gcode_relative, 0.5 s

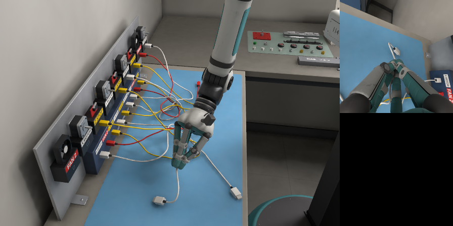R 621 111 87, 52 59 -62, 59 -77 -24, 1, tips 0 -7 149, 8 -2 151, 4 7 151, -5 8 151, -8 -2 151. Camera 723 708 688, -10 -80 -59, -99 14 -1

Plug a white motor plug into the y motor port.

G91 G1 X-32.0 Y23.3 Z-6.1 A-0.1 B0.4 C-21.2 S46.7
